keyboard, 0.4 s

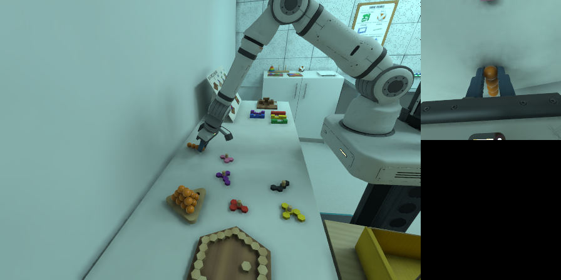R -61 456 743, -37 90 23, -52 1 -86, 22. Camera 476, -3 49 87, 100 5 0

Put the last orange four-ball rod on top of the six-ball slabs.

> a1 r54 s10 k2 e3 j2 x10
